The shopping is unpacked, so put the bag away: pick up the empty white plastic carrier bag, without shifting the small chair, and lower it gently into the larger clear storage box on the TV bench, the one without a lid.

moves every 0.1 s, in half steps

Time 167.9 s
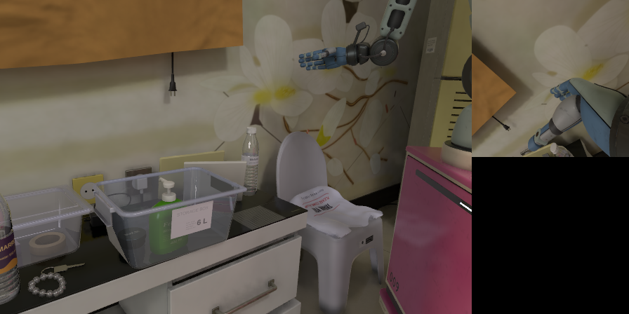C514 R554490527405522478478500597081t513490603i518589604m503590605r489590602l476588586e623388473

R501498499
Rm500499500
Ri498500500m500484499r500491501l500498501
Ri496500500m500463488r500464495l502480506
Ri496500500m501452468r502446473l505455497
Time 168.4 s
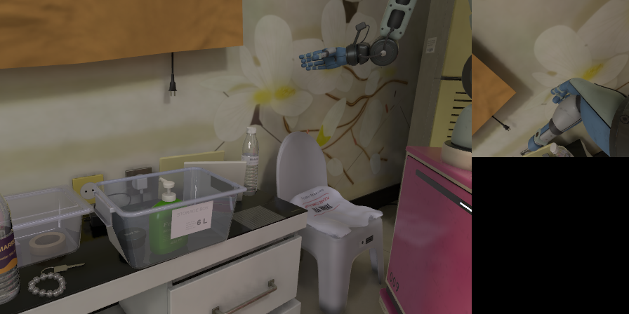C514 R554490527405522478478500597074t513490603i515589604m503563600r489567602l477576590e623388473

Ri497500500m502464463r502456456l506448473
Rm502483472l504466460
Rm501496488
Rm500499494l500500487
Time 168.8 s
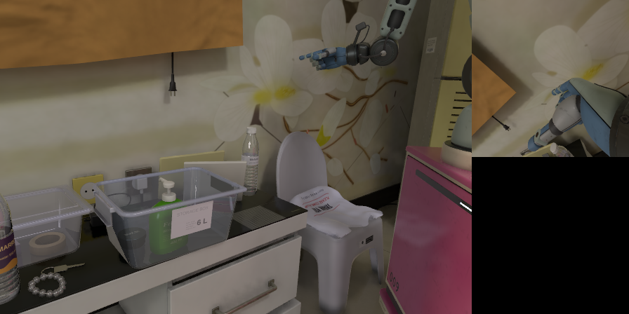C514 R554490527405522478478500597061t513489603i513589604m505537566r491533560l482532553e623388473

Rm500500496r500500498l501500498
R500506503497502497500r500500498l500500498
R499520510491506492500
R497536517484510485500r500500498
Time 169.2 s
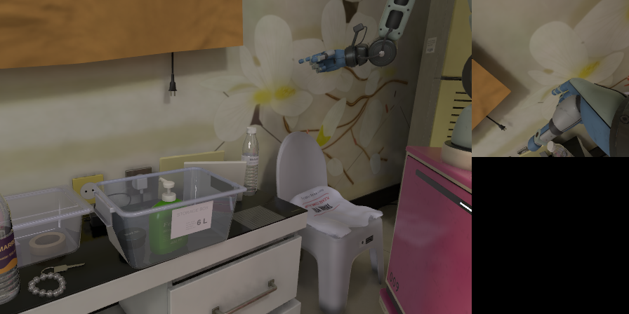C514 R554493528405525480481505598061t513489603i513589604m505537563r491533558l482532551e622388473

R496550524479516479500
R497560528477518477500
R500564528476518476500r500500499
R502566530476520476500
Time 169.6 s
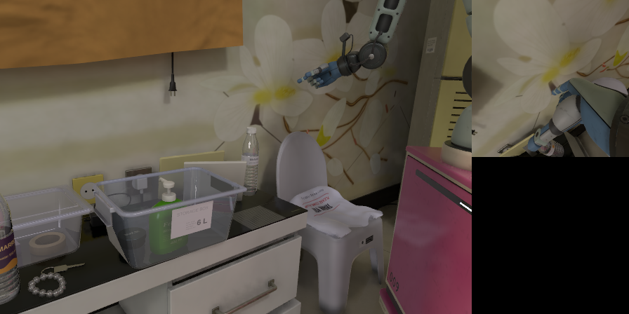C514 R554505534408536486494522597061t513489603i513589604m505537563r491533557l482532550e618390477

R504568530479522476500
R509572531479522476500
R511574531482522476500e466524534
R516578532483524475500e455530534
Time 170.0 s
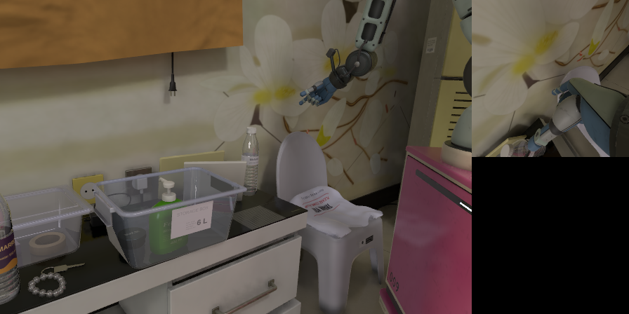C514 R556525542415552495518538591061t513489603i513589604m505537563r491533556l482532550e610395483

R520580534484526476500e425538522
R521584532489526477500e397550510
R524584532490526479500e384560503
R528586531493526479500e374572496
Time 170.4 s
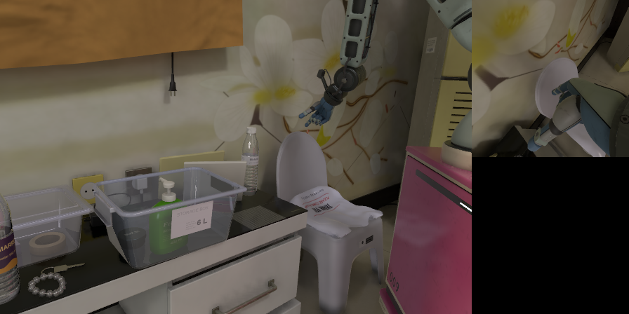C514 R560542549424564503539542582061t513489603i513589604m505537563r491533556l482532550e591406487

R530586530497526480500e371586491
R533588530500526480500e367602486
R534588528501524482500e370616481
R535588524503522483500e375630475
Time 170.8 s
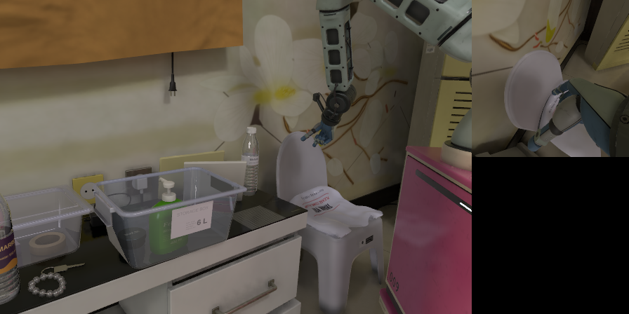C514 R569565557437576517561535571061t513489603i513589604m505537563r491533556l482532550e563427485

R535586524506520483500e387640469
R535588521507520482500e395654464
R537588520506518483500e406664458
R535588518507516484500e423672455
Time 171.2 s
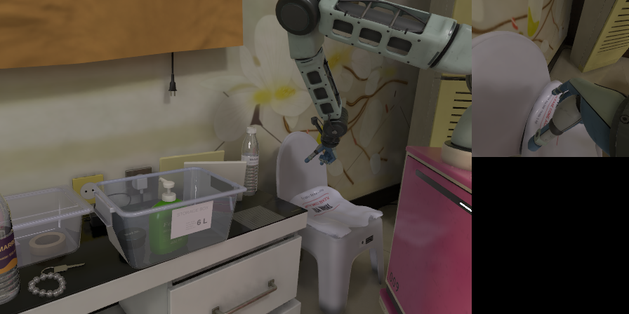C514 R577585563451582528575524562061t513489603i513589604m505537563r491533556l482532550e540460478

R535592515508514483500e440676452
R534594514510514484500e456678448
R531592511510512484500e473676448
R527590510508508486500e487666448
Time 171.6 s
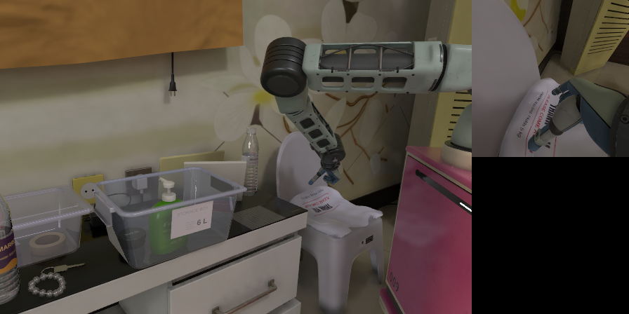C514 R584603566463585537582511557061t513489603i513589604m505537563r491533556l482532550e530498468

R521582507507506487500e501644453
R518570504506504489500e508618460
R514556503504502493500e513594467
R508540500503500494500e511568474
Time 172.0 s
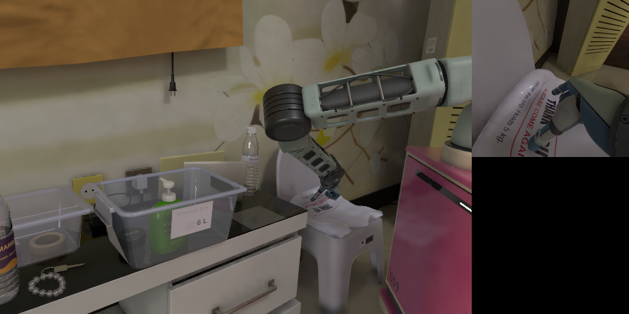C514 R589621568471586542584502554061t513489603i513589604m505537563r491533556l482532550e531525459

R506524500e508542483
R503514500501500499500
R500504500
hold
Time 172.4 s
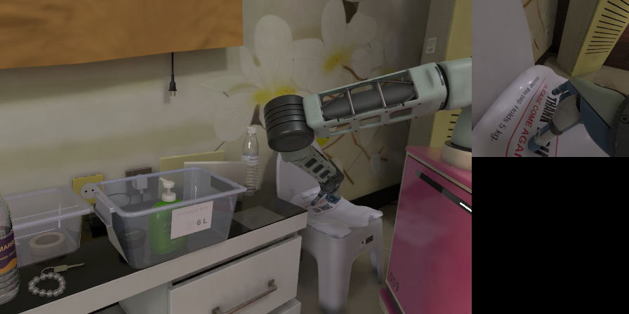C514 R589624568472586542584500554061t513489603i513589604m505537563r491533556l482532550e533531457

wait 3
R501496499
R501494499
hold
hold
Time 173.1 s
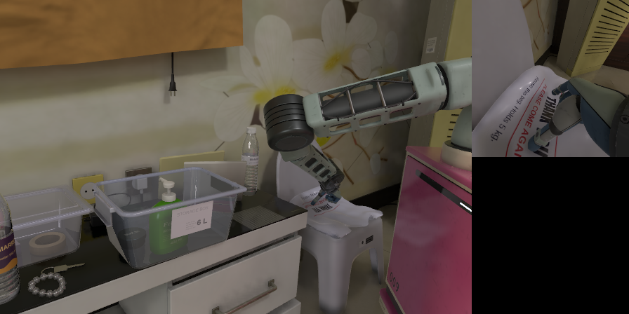C514 R589623567472586542584500554061t513489603i513589604m505537563r491533556l482532550e533531457

hold
R500500500
R500504500e503514494
R503508500e504520490
R501510499e506520491
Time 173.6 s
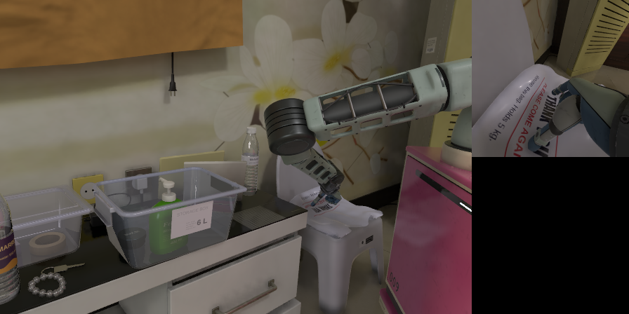C514 R589625568472586542584500554061t513489603i513589604m505537563r491533556l482532550e533533456

R501510499e504516493
R500508500e503512497
R500508500
R500508500
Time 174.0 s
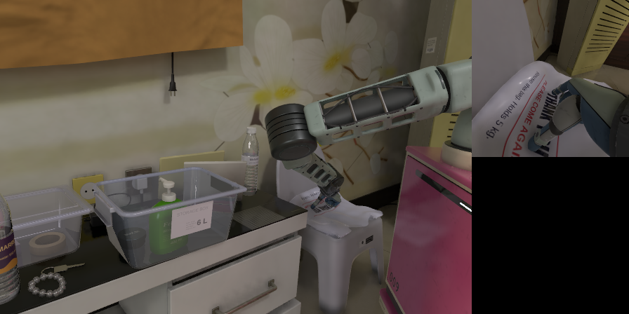C514 R589627568472586542584500554061t513489603i513589604m505537563r491533556l482532550e534536455

R500508500
R501508499
R501508499
R500510500
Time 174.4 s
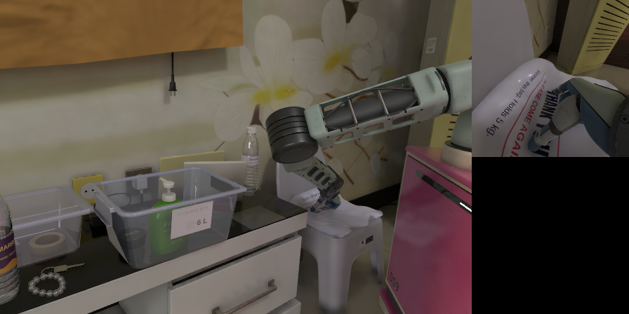C514 R589630568472586542584500554061t513489603i513589604m505537563r491533556l482532550e535538455

R500510500
R500508500
R500508500
R501496499
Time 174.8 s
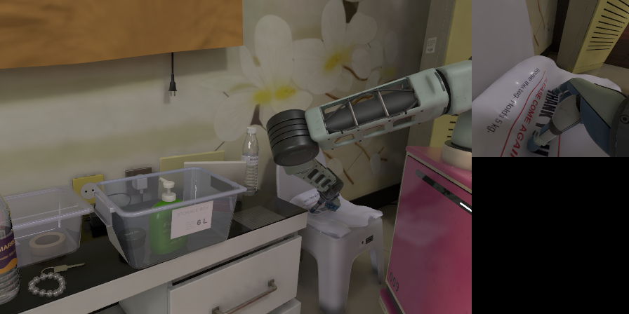C514 R589631568472586542584500554062t514489603i514589604m505537563r491533556l482532550e535540455

Ri499500500
Rt498501500
Ri499500500
R500498500
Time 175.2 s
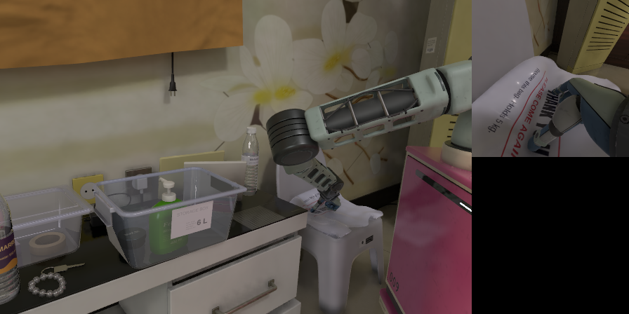C514 R589631568472586542584500554061t513489603i513589604m505537563r491533556l482532550e535539455

hold
Rt499510502i499495502
hold
R500500500t500509501
Rt500506500i500495501
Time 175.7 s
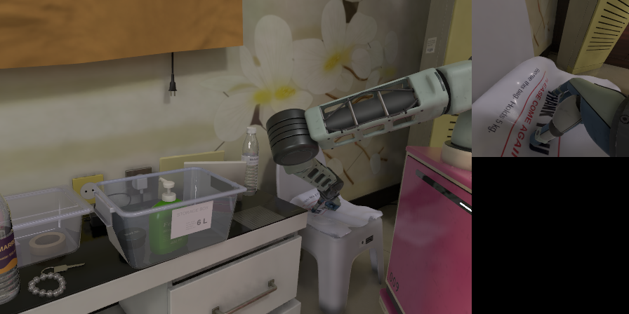C514 R589631568472586542584500554052t513497605i513587605m505537563r491533556l482532550e535539455

Ri500493501
Rt499506500
Rt499507500i500494500
Rt499507500i500494500
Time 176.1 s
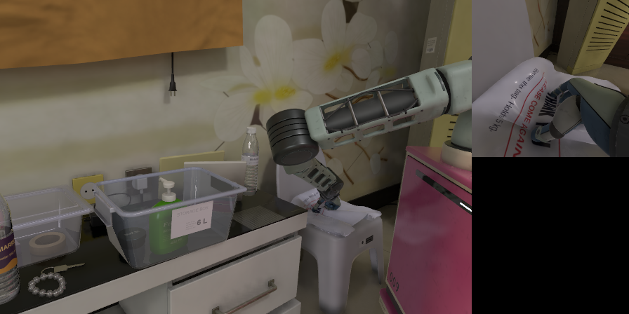C514 R589631568472586542584500554046t514501604i513582605m505537563r491533556l482532550e535539455

Rt499507500i500494500
Rt498507500i499493500
Ri499493500
Ri499493500
